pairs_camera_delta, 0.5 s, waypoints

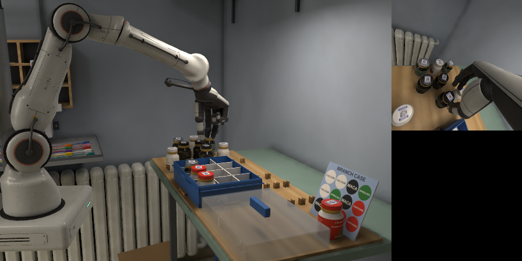R 41 16 1406, 1 98 21, 44 -19 88, 50, tips 21 31 177, 34 103 178, 9 102 178, -14 57 93, -31 56 84. Base. Camera 446, -1 -98 -21

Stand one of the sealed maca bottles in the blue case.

position x=-1 y=+41 z=+7 rotation rx=+0.1 ry=+0.0 rz=+0.0 grip=+1 thumb thumb_x=+0 thumb_y=+0 thumb_z=+0 ring ring_x=+0 ring_y=+0 ring_z=-1 little little_x=+1 little_y=+0 little_z=+0 | base forward=+0 left=+0 turn_left=+0.0
